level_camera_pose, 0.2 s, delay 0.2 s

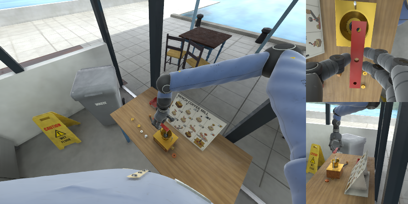R 52 697 377, -2 100 1, -71 0 -70, 19, tips 0 -22 176, 15 20 178, -15 20 178. Camera 946, 0 77 64, 100 0 0
R513674344498600501429500430019t500500500i500500500m500500500

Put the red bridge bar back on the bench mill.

R524677337499600500429499430004t500512496i500491497m500491497
